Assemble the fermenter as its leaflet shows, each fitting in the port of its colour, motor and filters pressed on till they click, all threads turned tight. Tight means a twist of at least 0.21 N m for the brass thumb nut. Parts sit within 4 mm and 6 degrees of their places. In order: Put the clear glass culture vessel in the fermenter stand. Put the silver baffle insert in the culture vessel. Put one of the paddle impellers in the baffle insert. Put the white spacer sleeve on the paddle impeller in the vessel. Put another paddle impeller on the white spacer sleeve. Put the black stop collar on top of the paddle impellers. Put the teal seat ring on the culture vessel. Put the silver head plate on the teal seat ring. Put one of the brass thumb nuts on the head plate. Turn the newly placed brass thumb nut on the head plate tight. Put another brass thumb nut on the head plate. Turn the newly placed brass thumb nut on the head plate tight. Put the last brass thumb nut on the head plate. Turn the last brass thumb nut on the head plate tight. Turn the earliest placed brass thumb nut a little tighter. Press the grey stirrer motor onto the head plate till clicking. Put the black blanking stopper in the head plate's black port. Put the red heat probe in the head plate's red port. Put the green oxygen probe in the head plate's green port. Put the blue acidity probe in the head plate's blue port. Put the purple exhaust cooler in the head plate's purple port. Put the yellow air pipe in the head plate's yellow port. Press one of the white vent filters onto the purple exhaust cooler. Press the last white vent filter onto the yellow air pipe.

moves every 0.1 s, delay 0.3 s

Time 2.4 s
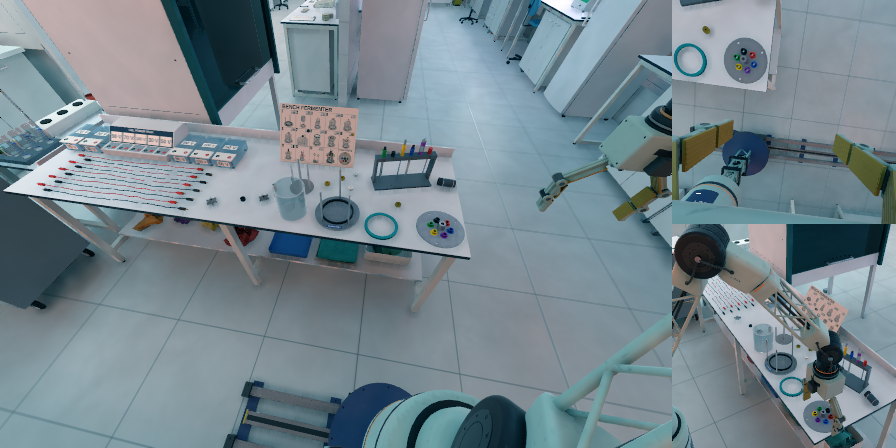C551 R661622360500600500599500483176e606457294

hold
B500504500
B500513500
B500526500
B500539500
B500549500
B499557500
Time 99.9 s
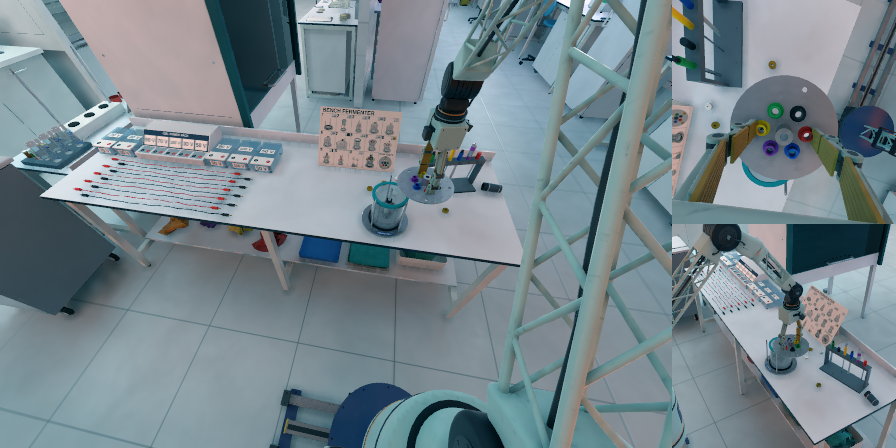C551 R583651428501600500500500400105e571482345

R473491505501518501500
R473494505500518501500
R473497505500517500500
R475502505500516500500
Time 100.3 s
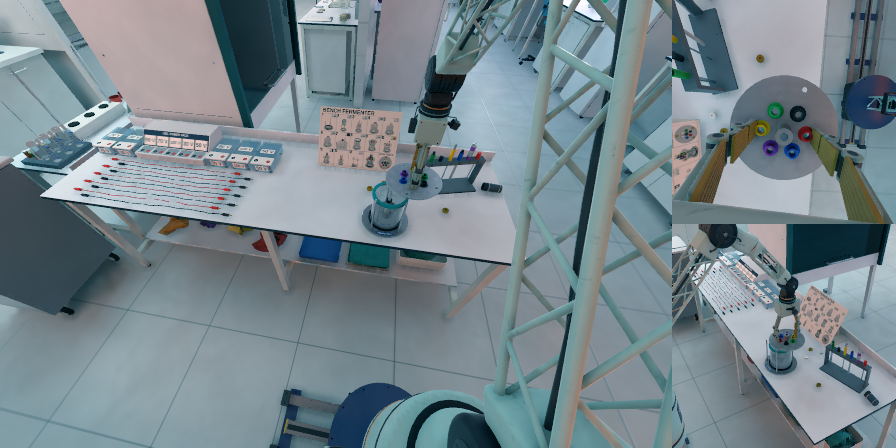C551 R572648430501600500472500404105e565481345

R478507504501514501500
R484515503501510501500
R490519501500506501500
R496517500
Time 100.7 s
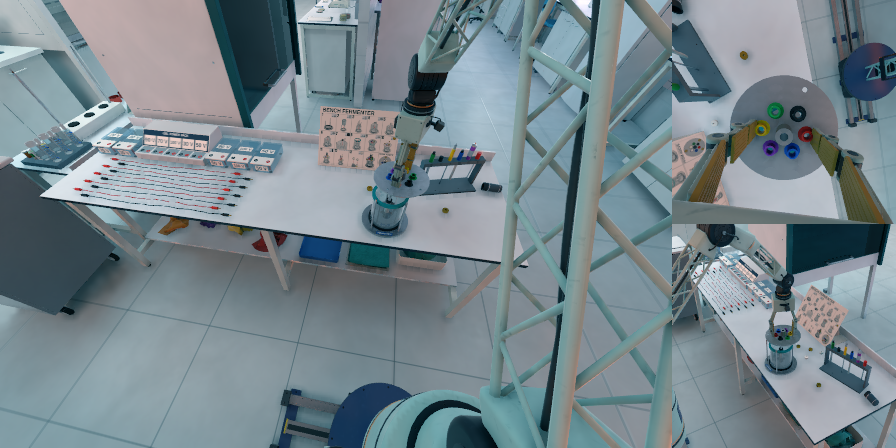C551 R561649432501600499447500415105e558483347

R499510500
R500501499
hold
hold
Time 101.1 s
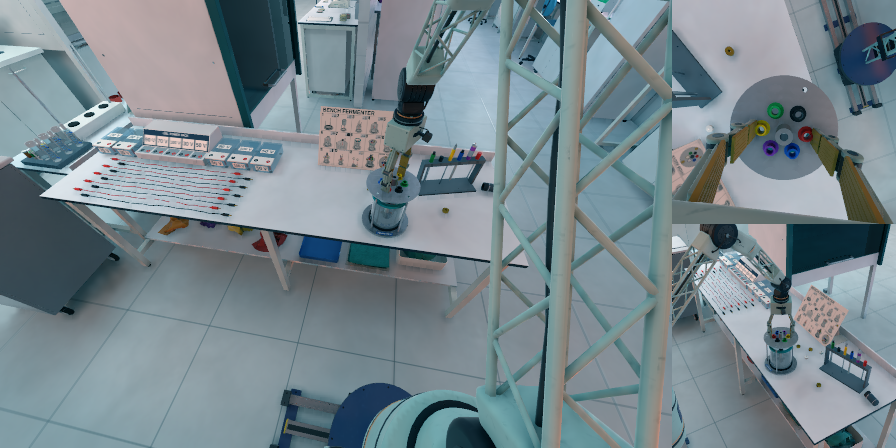C551 R556658433501600499438500421105e556487351

R500495500500501500500
hold
hold
hold
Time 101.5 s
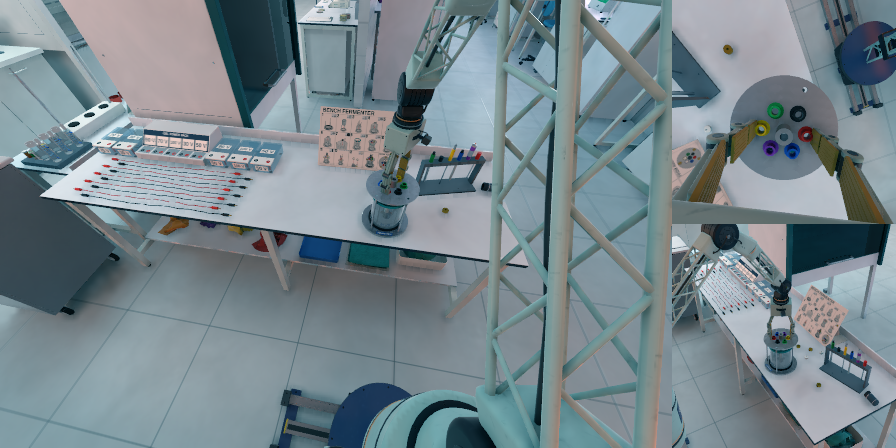C551 R556659433500600500438500421105e556488352

hold
R500494499
hold
hold
hold
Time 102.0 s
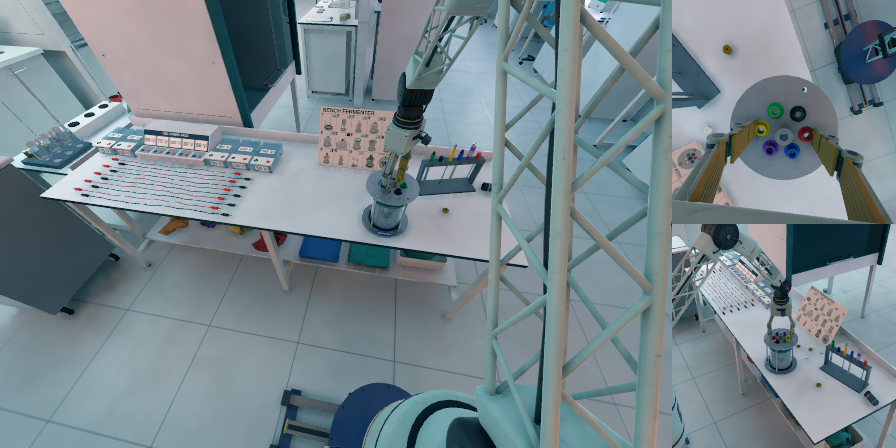C551 R556659433500600500438500422105e556488352

hold
R500497500
R500499500500499500500
R500501499
R500501499
R500500500
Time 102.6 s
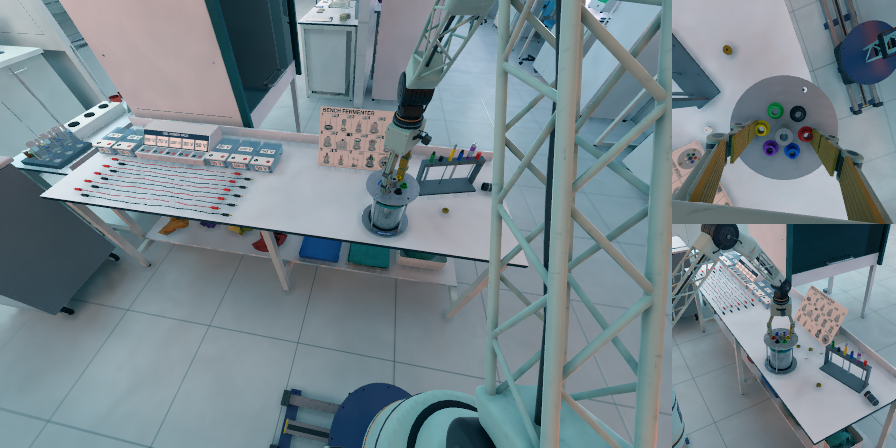C551 R556659433500600500438500422105e556488352

R500500500
R500500500
R500501500
R500501500
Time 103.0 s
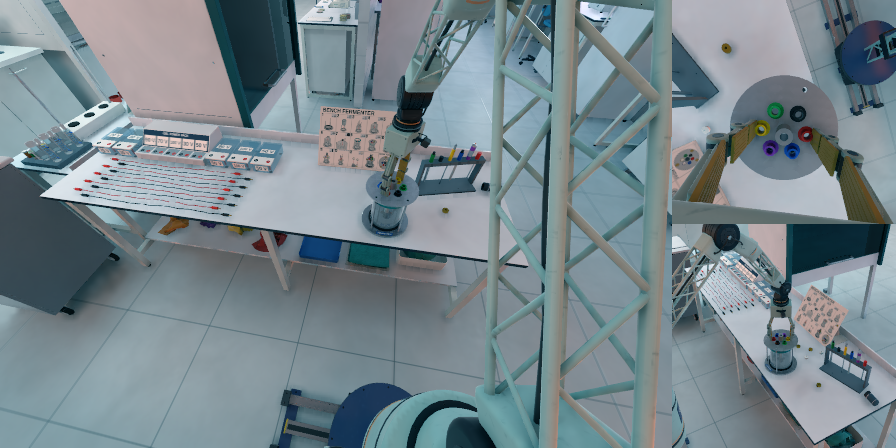C551 R556662433500600500438500421105e556489354

R500501499
R501501500
R500501499
R500501499
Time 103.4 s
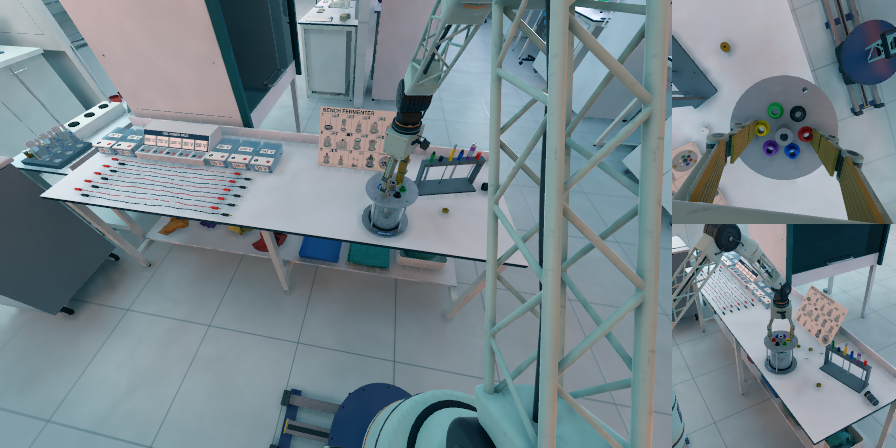C551 R556664433500600499439499421105e556491355

R500501499
R500500500
R500500500
R500500500
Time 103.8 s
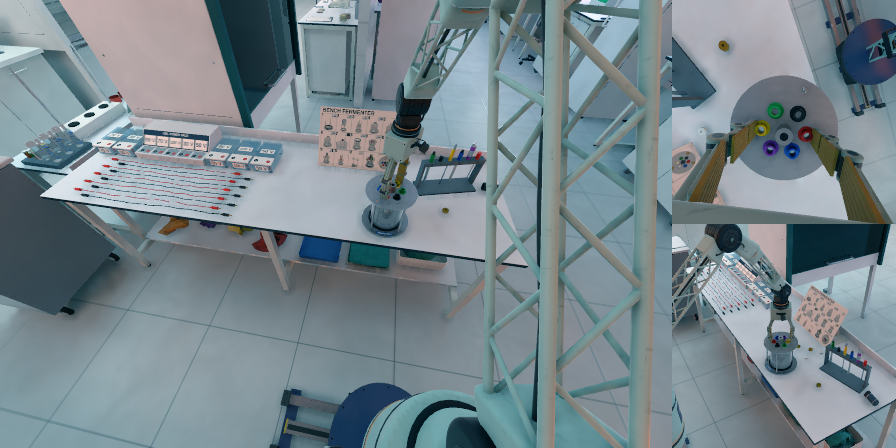C551 R556666432500600500438500421105e556492356

R500500500
hold
hold
hold
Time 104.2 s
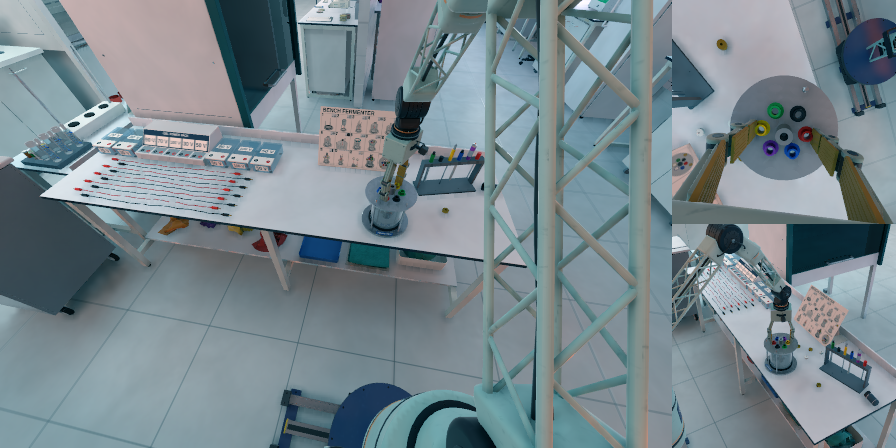C551 R556669433500600500438500421105e556493357

R500495500500500500500
hold
hold
hold
R500500499500500500511
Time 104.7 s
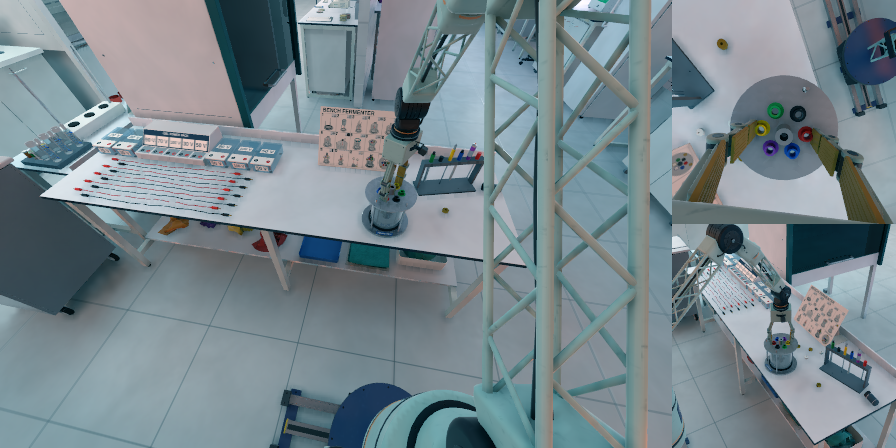C551 R556669433500600500439500421105e556493357

hold
hold
hold
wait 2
R500500500
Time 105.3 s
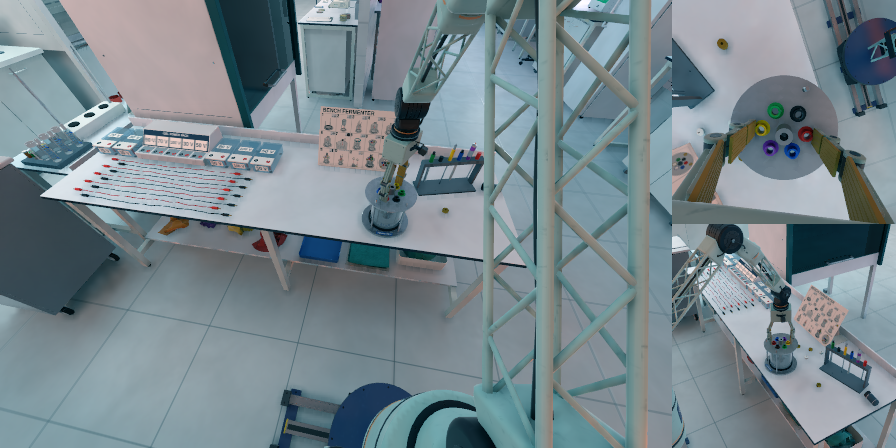C551 R556669433500600500439500421116e556493357

hold
R500496500
R500490500
R501478500
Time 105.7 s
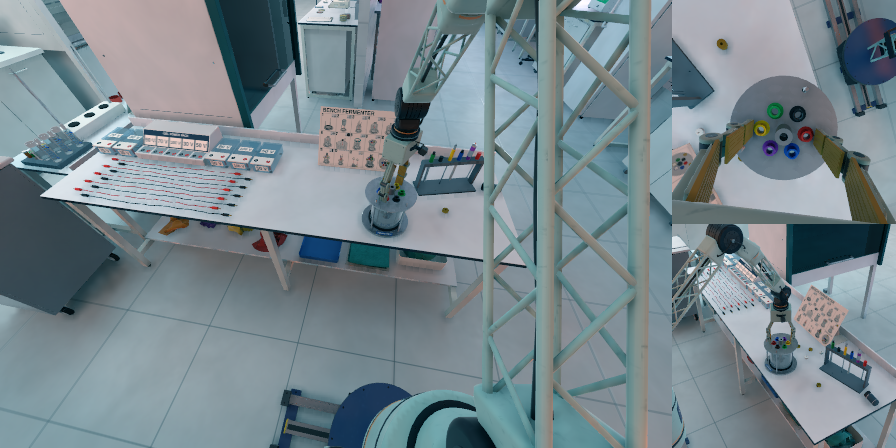C551 R556669433500600500439500421117e556493357

R503467501500499500495
R510466501500495500500
R519473503500491500488
R529488505499487500500
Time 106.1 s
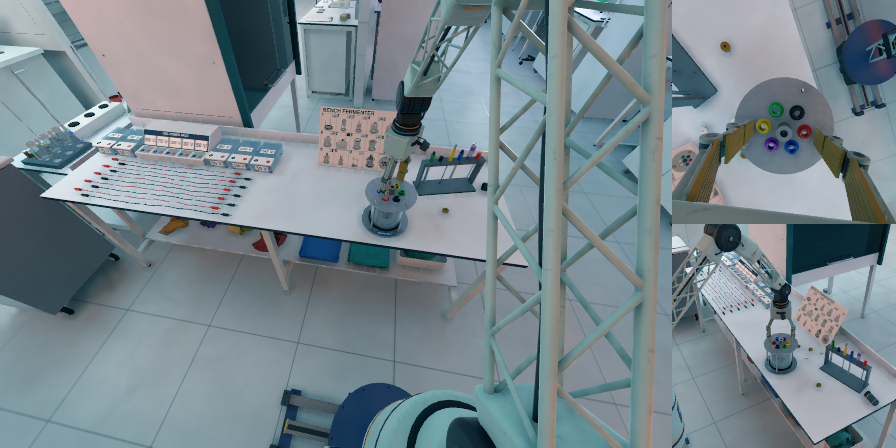C551 R556663433500600500439500421117e556491355

R534499507499484500493
R537509506499482500500
R538514506500481500493
R538518506500482499500
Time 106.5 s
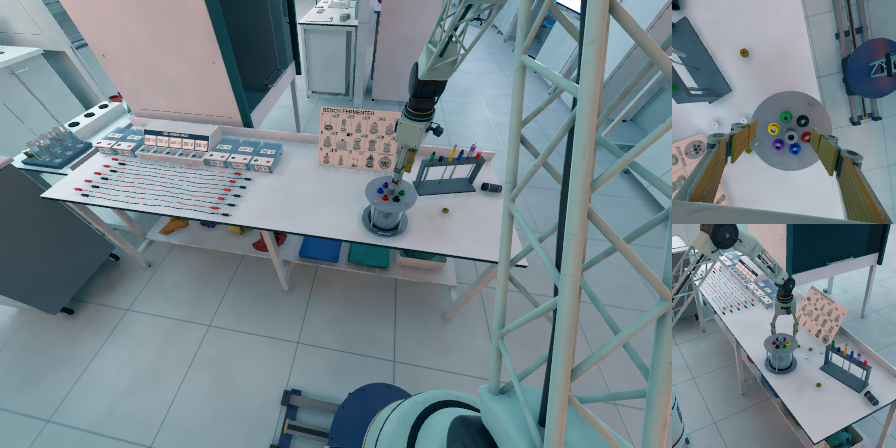C551 R565653434500600500451501413102e560485350

R538520507500482499493
R537522507501482499500
R538524506501482499493
R538525506501482499500
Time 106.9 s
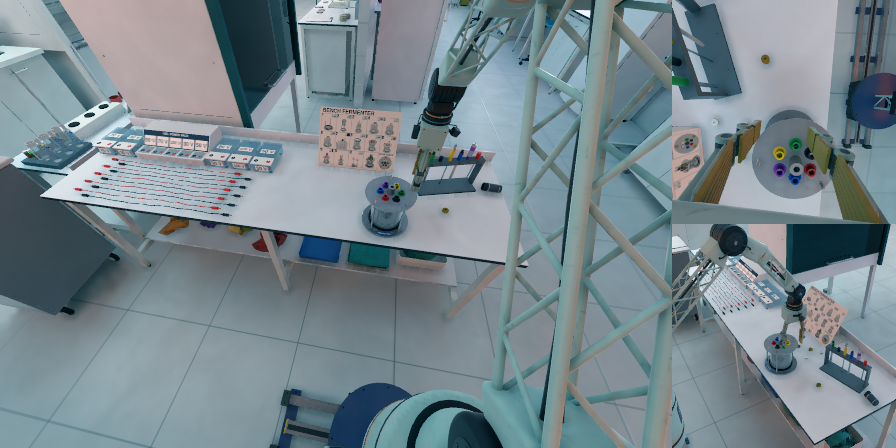C551 R581659437500600499476499403087e570490354

R538526507501482499493
R538526506501482499500
R537527506501482499493
R537529506501482499500
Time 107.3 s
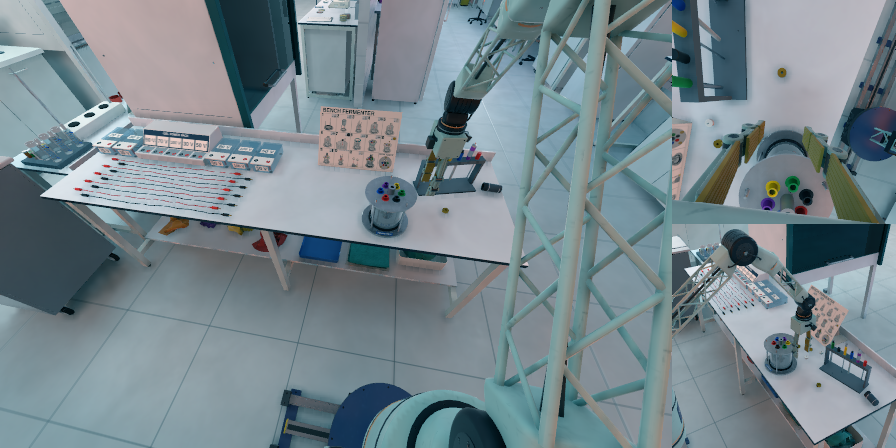C551 R596669440499600499503499400073e580499359

R538530507502482499493
R538532506502482499500
R537535506501482499496
R532537505501485499500
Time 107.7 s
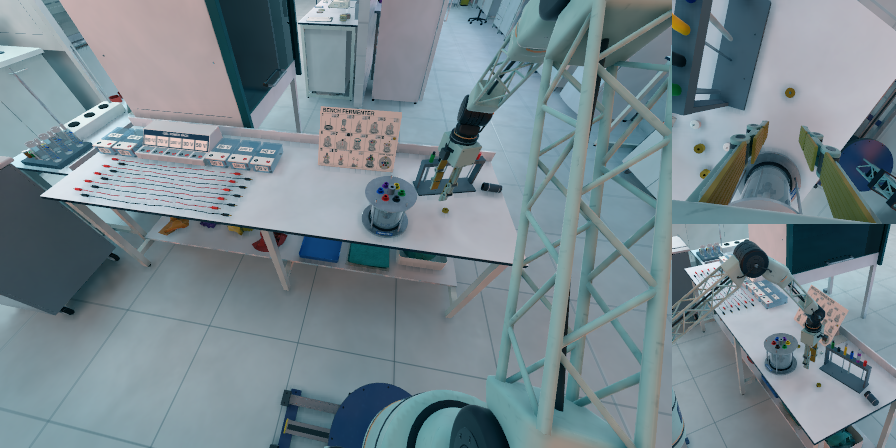C551 R612681443499600499530499405059e590509365

R526537504502488498500
R516529503502492498500
R506520501
R501510501
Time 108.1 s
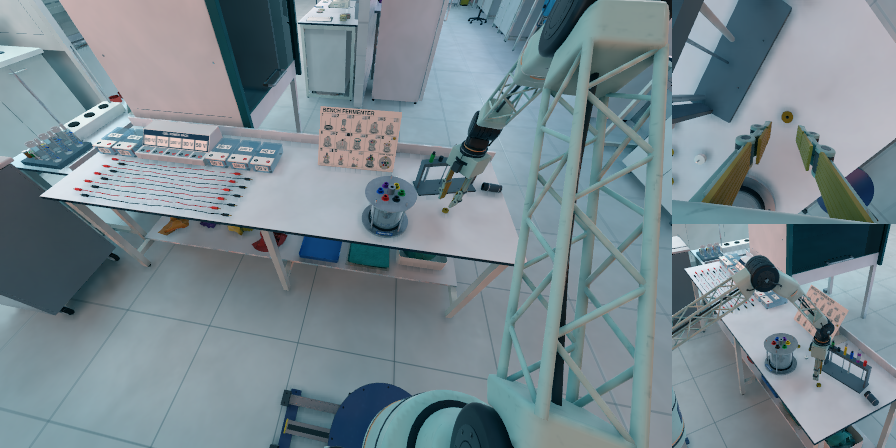C551 R626695445498600499552500414050e601522370

hold
hold
hold
R500502500
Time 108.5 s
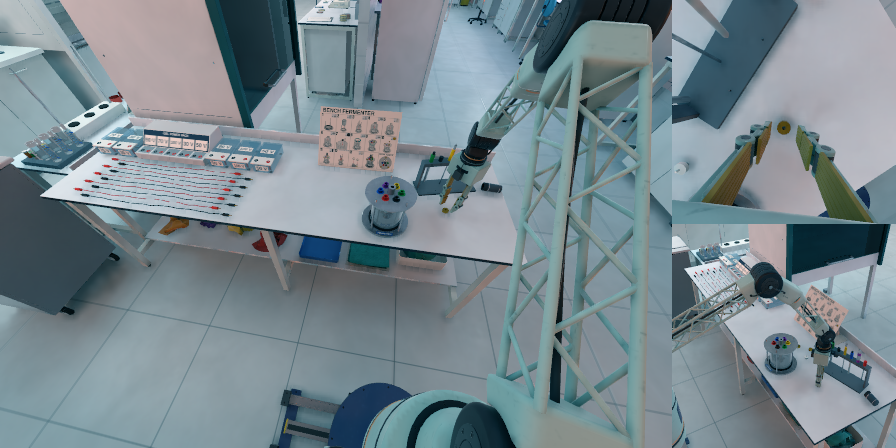C551 R629703446500600500556500417050e604529373

R500507500
R500512500
R500515500
R500513500
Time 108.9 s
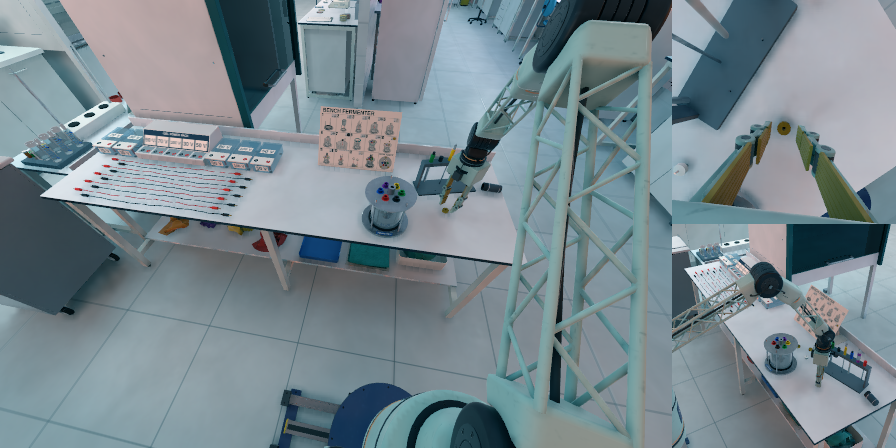C551 R629703446500600500556500417050e604529373

R500508500
R500503500
hold
hold
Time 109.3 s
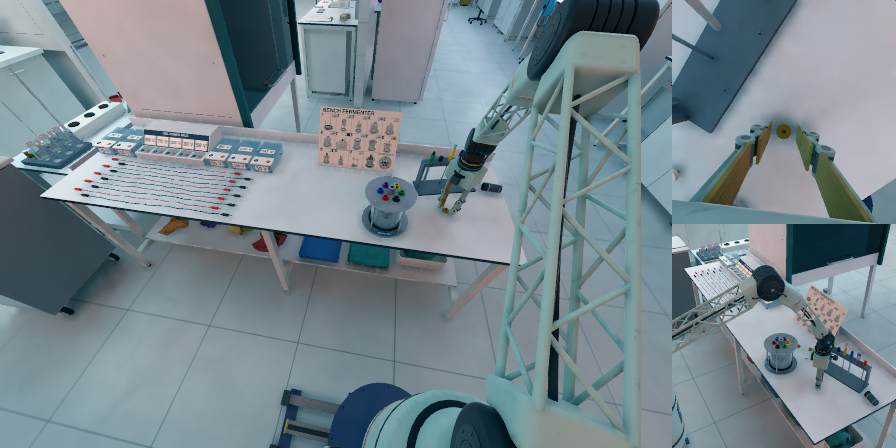C551 R629709446500600500556500417050e605533375

hold
R500500500500500500460
hold
hold
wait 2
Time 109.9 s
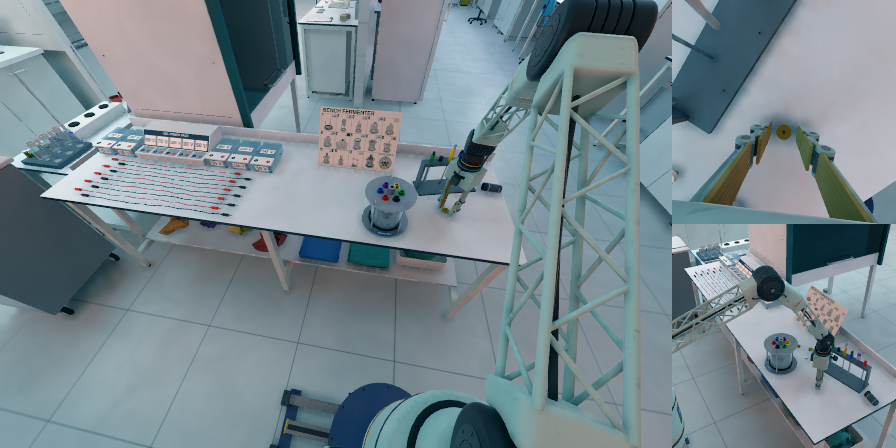C551 R629709446500600500556500417050e605533375

hold
hold
hold
hold
